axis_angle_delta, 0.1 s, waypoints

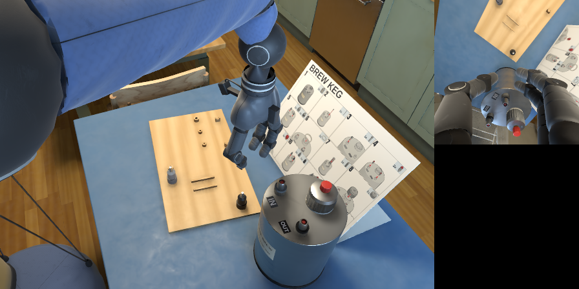R 821 -180 276, 0 -1 -100, 81 58 0, 34, tips 0 -29 176, 15 28 178, -15 28 178. Base. Camera 651 -658 845, 13 67 -73, 98 -19 0

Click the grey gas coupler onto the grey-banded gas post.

position: -5.1 4.6 -3.3; rotation: 0.02 0.01 1.00 8.6; gripper: 3.4; thumb: 0.0 0.0 0.0; index: 0.0 0.0 0.0; middle: 0.0 0.1 0.0
base: 0.0 0.0 0.0
